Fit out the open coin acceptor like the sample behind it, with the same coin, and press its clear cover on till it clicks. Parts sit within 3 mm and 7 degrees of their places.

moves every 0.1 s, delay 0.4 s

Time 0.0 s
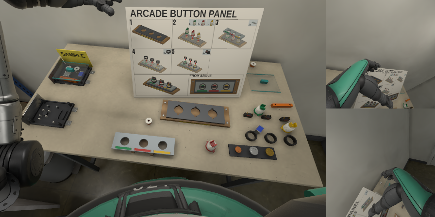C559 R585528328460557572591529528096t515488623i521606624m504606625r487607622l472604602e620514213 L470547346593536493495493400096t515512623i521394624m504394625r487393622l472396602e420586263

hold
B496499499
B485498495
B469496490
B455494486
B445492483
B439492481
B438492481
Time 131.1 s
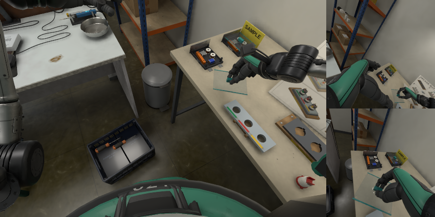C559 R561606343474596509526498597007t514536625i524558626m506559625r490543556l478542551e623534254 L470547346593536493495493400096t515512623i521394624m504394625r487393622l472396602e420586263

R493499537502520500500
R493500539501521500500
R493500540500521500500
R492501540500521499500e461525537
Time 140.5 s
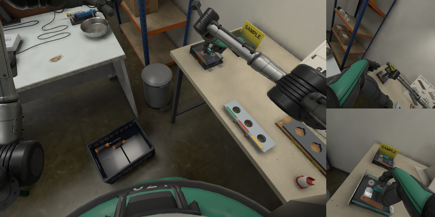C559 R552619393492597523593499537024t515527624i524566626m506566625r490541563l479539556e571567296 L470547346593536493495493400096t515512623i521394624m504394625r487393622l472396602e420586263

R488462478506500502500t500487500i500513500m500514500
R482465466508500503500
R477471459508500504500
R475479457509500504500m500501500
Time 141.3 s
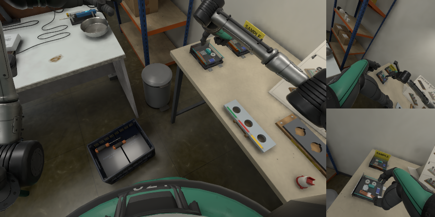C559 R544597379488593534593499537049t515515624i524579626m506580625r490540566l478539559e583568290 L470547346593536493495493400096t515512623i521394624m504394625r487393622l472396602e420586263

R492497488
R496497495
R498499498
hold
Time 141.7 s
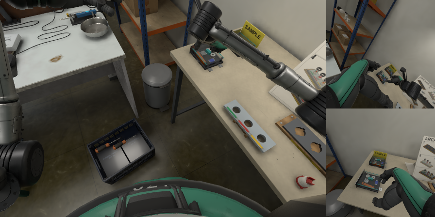C559 R537593368484589544593499537050t515515624i524579626m506579625r490540566l478539559e586570287 L470547346593536493495493400096t515512623i521394624m504394625r487393622l472396602e420586263

hold
hold
hold
hold
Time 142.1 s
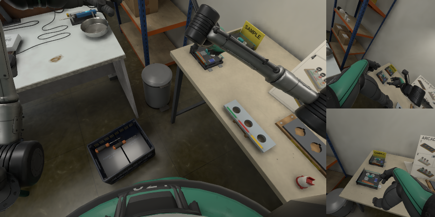C559 R535592365484588544593499536050t515515624i524579626m506579625r490540566l478539559e586571286 L470547346593536493495493400096t515512623i521394624m504394625r487393622l472396602e420586263

hold
hold
hold
hold
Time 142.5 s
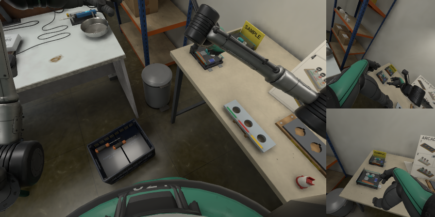C559 R535592365484588544593499536050t515515624i524579626m506579625r490540566l478539559e586571286 L470547346593536493495493400096t515512623i521394624m504394625r487393622l472396602e420586263

hold
hold
hold
hold
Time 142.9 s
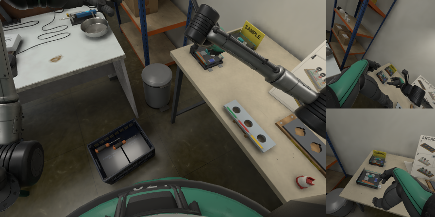C559 R535592365484588544593499536050t515515624i524579626m506579625r490540566l478539559e586571286 L470547346593536493495493400096t515512623i521394624m504394625r487393622l472396602e420586263

done
